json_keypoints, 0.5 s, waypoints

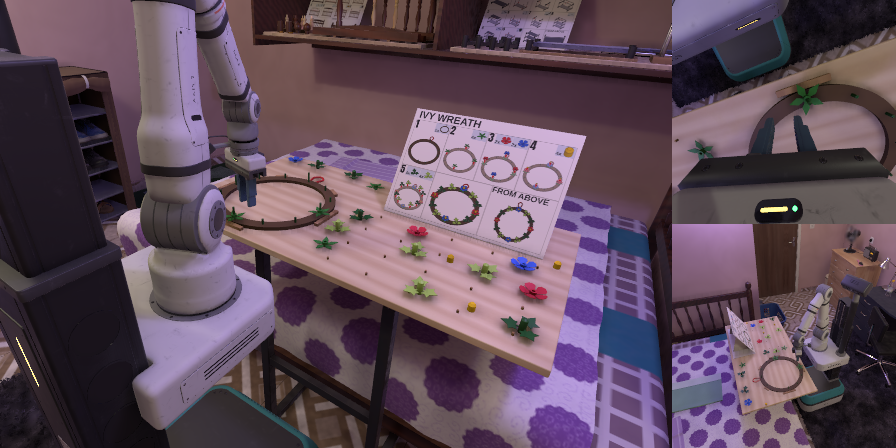R 327 123 94, 0 0 -100, 26 97 0, 27. Base. Camera -304 -523 506, 75 46 -47, 54 -84 4
{"arm": {"points": [327.4, 122.7, 213.6, 321.1, 100.3, 93.5, 333.3, 146.0, 93.7]}, "base": [0.0, 0.0, 0.000]}

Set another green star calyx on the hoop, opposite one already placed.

{"arm": {"points": [359.2, -74.1, 208.8, 346.4, -94.1, 88.8, 371.3, -53.8, 88.8]}, "base": [-0.2, 0.0, 0.000]}
